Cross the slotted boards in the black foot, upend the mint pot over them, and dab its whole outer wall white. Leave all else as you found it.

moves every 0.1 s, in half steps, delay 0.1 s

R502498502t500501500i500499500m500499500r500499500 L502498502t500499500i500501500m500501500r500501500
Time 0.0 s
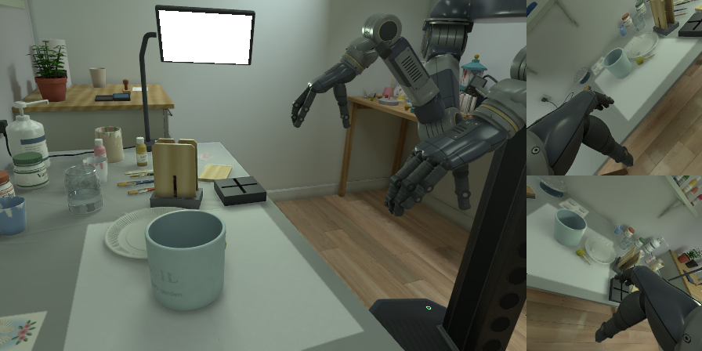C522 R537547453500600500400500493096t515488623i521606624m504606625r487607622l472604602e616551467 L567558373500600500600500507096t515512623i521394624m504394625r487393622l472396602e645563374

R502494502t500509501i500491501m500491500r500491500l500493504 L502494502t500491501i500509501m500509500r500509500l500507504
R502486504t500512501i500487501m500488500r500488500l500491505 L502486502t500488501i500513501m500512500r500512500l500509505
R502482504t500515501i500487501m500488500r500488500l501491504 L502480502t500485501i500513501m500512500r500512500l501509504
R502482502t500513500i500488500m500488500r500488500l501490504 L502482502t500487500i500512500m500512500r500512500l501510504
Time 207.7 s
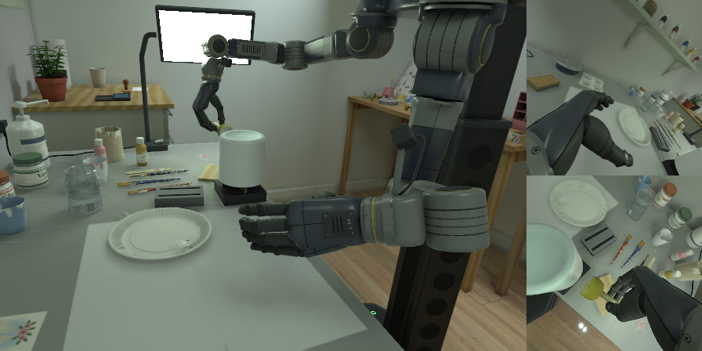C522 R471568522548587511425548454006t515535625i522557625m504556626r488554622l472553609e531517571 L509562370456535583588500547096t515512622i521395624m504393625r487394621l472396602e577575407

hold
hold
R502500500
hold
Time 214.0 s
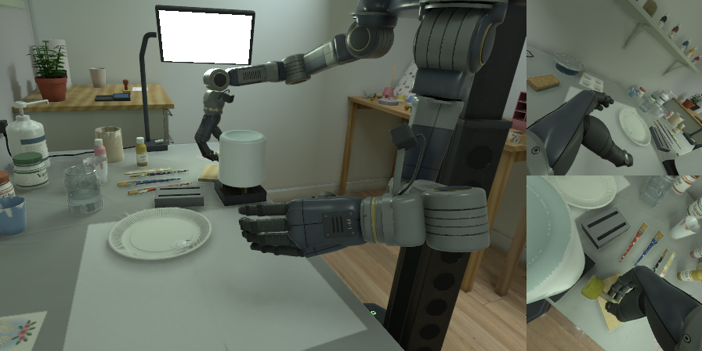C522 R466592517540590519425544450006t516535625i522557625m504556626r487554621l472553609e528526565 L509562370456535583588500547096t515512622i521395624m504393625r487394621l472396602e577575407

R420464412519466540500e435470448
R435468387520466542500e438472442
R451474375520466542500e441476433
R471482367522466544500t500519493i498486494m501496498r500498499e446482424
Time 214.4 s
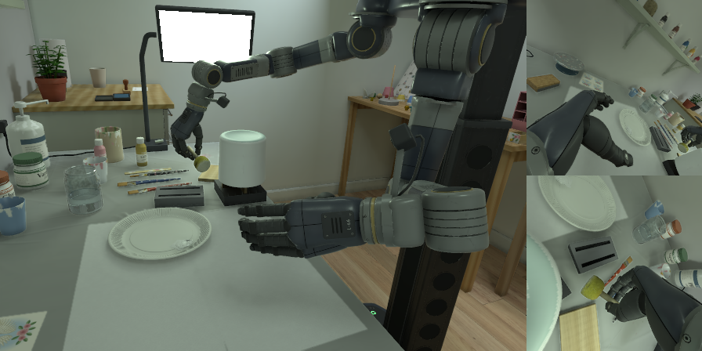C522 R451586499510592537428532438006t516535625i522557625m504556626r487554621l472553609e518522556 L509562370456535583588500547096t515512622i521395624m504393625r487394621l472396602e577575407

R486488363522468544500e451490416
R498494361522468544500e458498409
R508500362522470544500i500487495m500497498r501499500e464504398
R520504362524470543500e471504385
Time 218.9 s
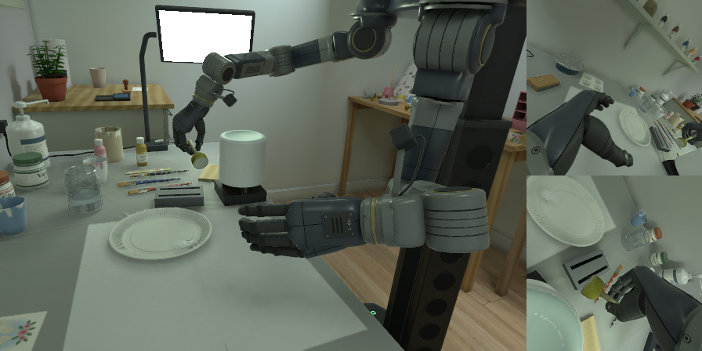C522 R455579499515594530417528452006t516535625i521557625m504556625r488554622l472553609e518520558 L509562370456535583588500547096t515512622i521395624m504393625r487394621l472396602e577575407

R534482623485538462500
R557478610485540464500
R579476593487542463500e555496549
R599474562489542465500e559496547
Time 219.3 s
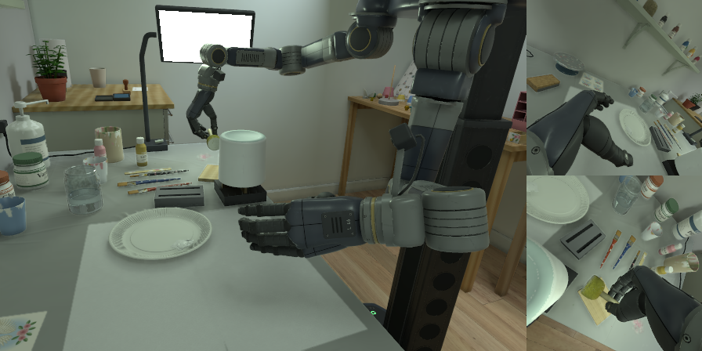C522 R468574523547588510416548474006t516535625i521557625m504556625r488554622l472553609e530520569 L509562370456535583588500547096t515512622i521395624m504393625r487394621l472396602e577575407

R607472532490542467500e560502541
R594478510493534475500e548506528
R570484499497524480500e535506518
R538492497498514488500e515502508
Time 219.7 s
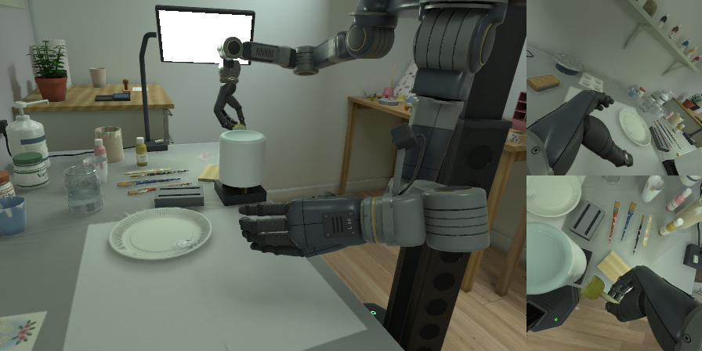C522 R488569526563577491422562491006t516535625i521557625m504556625r488554622l472553609e541521576 L510562370456535583588500547096t515512622i521395624m504393625r487394621l472396602e577575407

R512498496
R502500498
hold
hold
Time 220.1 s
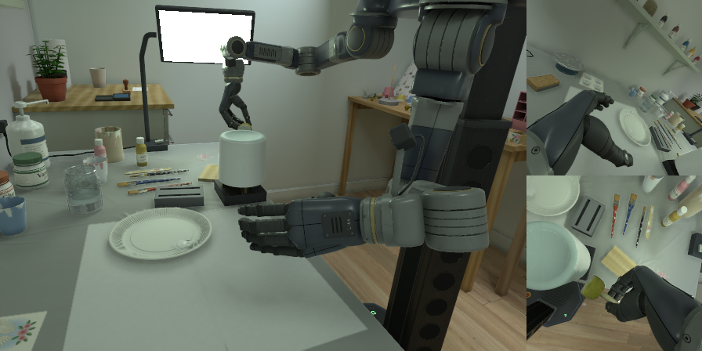C522 R489569526564576489423564493006t516535625i521557625m504556625r488554622l472553609e542521577 L509562370456535583588500547096t515512622i521395624m504393625r487394621l472396602e577576407

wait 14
Rt501520493
hold
hold
hold
hold
hold
hold
hold
R503498477502500500500
R502498455
R500500454
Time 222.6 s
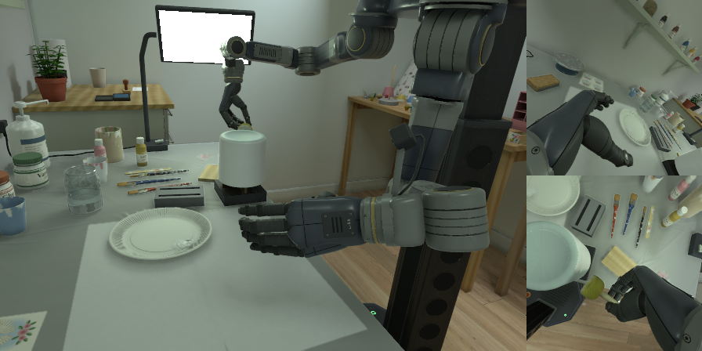C522 R489569523564576489423564493006t515535625i521557625m504556626r488554622l472553609e539522575 L509562370456535583588500547096t515512622i521395624m504393625r487394621l472396602e577575407

R500500468
R503500494500500502500
R504502514
R502524516500500500500
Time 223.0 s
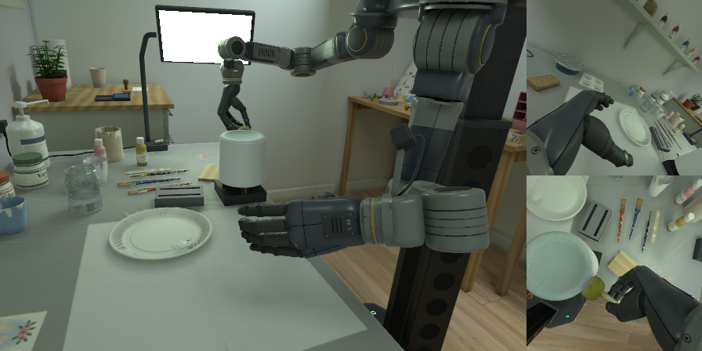C522 R489569518564576490423563493006t515535625i521557625m504556626r488554622l472553609e538522574 L509562370456535583588500547096t515512622i521395624m504393625r487394621l472396602e577575407

R501544506
R501532492e497510494
R502510482
R503498496
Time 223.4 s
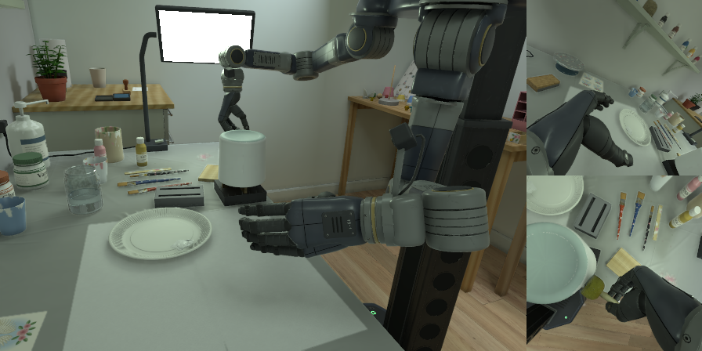C522 R489575519564576490423564493006t515535625i521557625m504556626r488554622l472553609e538525573 L509562370456535583588500547096t515512622i521395624m504393625r487394621l472396602e577575407

R504502514
R502522516
R501542506
R501532490
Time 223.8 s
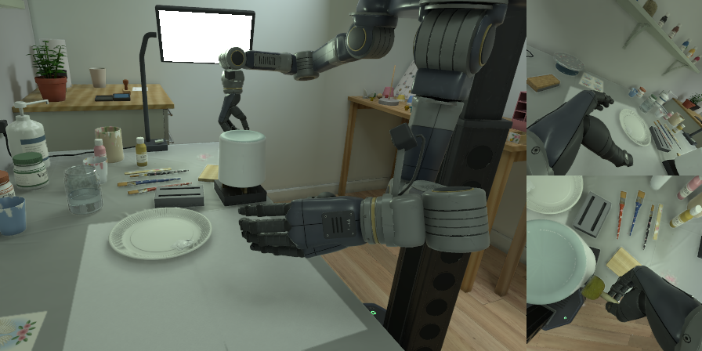C522 R489579520564576490423564493006t515535625i521557625m504556626r488554622l472553609e540527573 L509562370456535583588500547096t515512622i521395624m504393625r487394621l472396602e577575407

R501510480
R501498496
R502502514
R502524516e508504503
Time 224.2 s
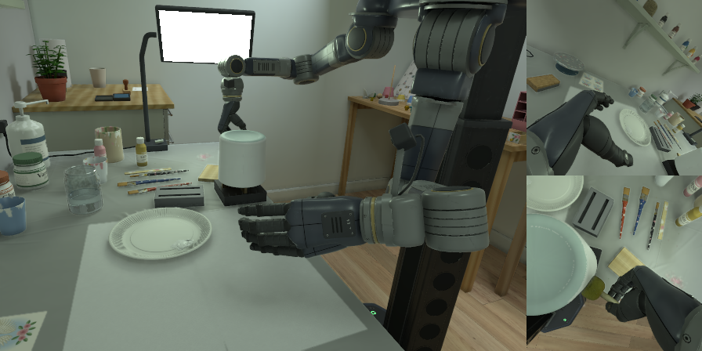C522 R489582519564576490423564493006t515535625i521557625m504556626r488554622l472553609e540528573 L509562370456535583588500547096t515512622i521395624m504393625r487394621l472396602e577575407

R503544506
R503532490
R501508480
R501498496
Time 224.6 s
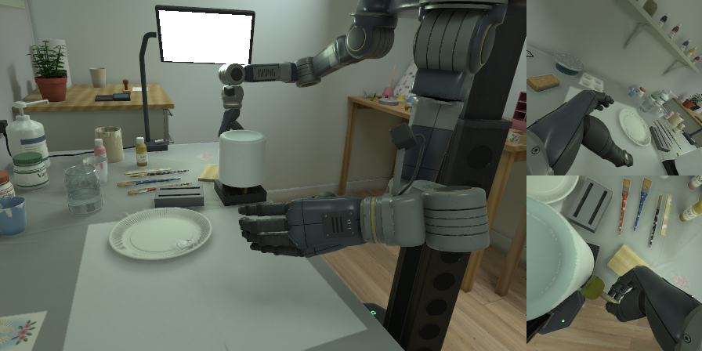C522 R489588519564576490423564493006t515535625i521557625m504556626r488554622l472553609e540530572 L509562370456535583588500547096t515512622i521395624m504393625r487394621l472396602e577575407

R502502516
R502524518
R503544506
R500532488
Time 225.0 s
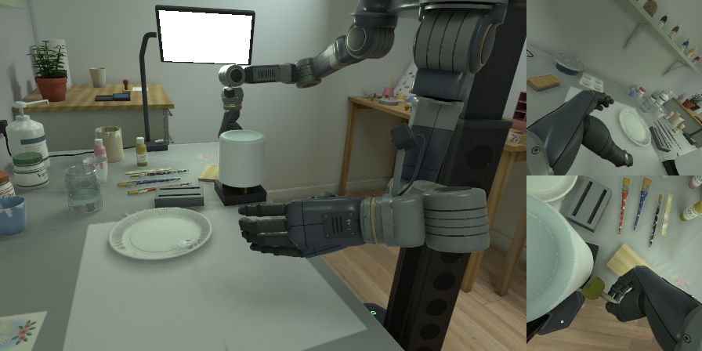C522 R489590521564576490423564493006t515535625i521557625m504556626r488554622l472553609e542531572 L509562370456535583588500547096t515512622i521395624m504393625r487394621l472396602e577575407

R499510480
R501498504e501492504
R498494534500498502500
R475488538505486509500
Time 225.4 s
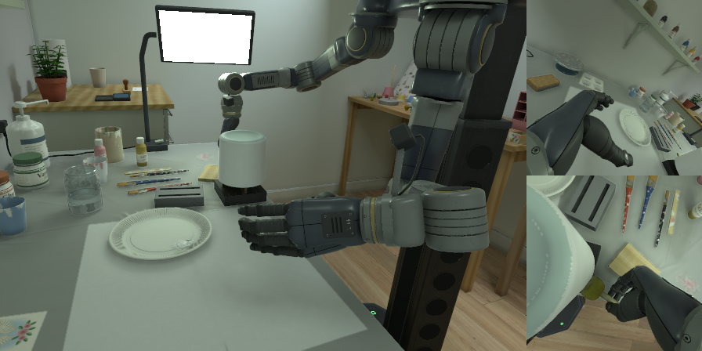C522 R489594521564576490423564493006t515535625i521557625m504556626r488554622l472553609e542532572 L509562370456535583588500547096t515512622i521395624m504393625r487394621l472396602e577575407

R448480521511472519500
R422472492516462526500
R409468467516456530500e434464472
R412468445519456534500e431464463
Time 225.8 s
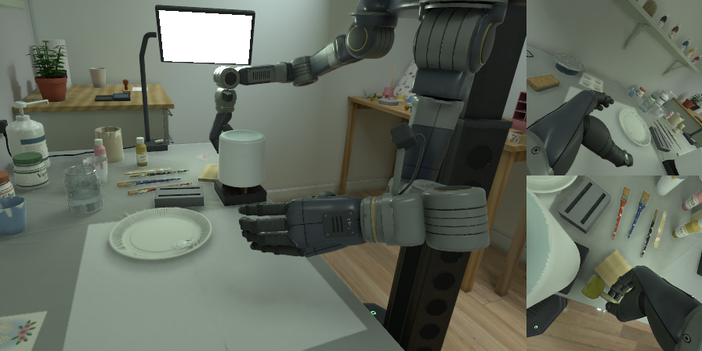C522 R475590524552585510417553480006t515535625i521557625m504556626r488554622l472553609e532526568 L509562370456535583588500547096t515512622i521395624m504393625r487394621l472396602e577575407

R420470430519456536500e436472456
R432476412519458536500e439478449
R444482398519458536500t502520493i499488496r500497498e442484443
R457486385519458538500e445488437
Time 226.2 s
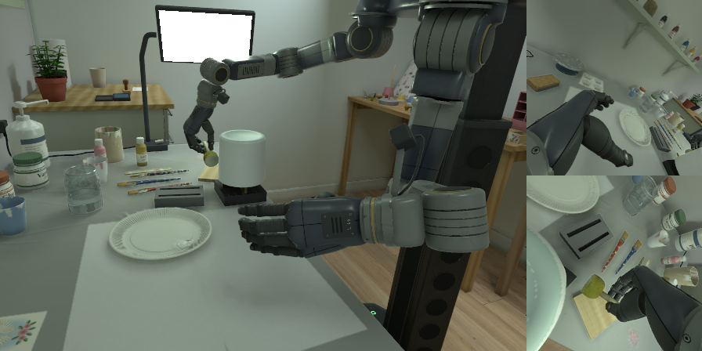C522 R457585508522591535416536459006t515535625i521557625m504556626r488554622l472553609e518521557 L509562370456535583588500547096t515512622i521395624m504393625r487394621l472396602e577575407

R470492379521460538500e448492428
R483496373521462540500i500487495r500499499e454496423
R493498370521462540500e456500413
R505504368523464537500e461502402
